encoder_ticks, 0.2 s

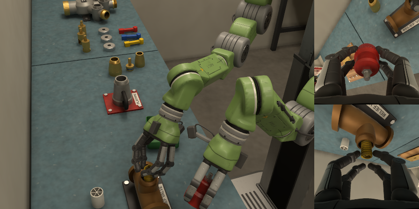R joints -39 20 41 45 151 83 76, 622 205 157, 51 29 -81, -49 87 0, 28, tips 18 -21 146, 18 22 146, -18 10 146, -18 -10 146. L joints 21 1 36 100 131 132 158, 551 375 223, 49 18 -85, -56 -69 -47, 39, tips 19 27 146, 18 -27 146, -18 -27 146, -18 27 146. Torso joints 735. Base. Camera 807 832 869, -26 -75 -61, -95 32 1
1609,2276,2514,2557,3761,2991,2907,28,18,-21,146,18,22,146,-18,10,146,-18,-10,146,2282,2056,2463,3181,3543,3555,3844,39,19,27,146,18,-27,146,-18,-27,146,-18,27,146,735,0,0,2048

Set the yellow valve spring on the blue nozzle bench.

1609,2276,2514,2557,3761,2991,2907,28,18,-21,146,18,22,146,-18,5,146,-18,-5,146,2282,2056,2464,3181,3542,3557,3843,23,17,2,136,23,9,130,-13,8,131,-13,-10,130,735,0,0,2048
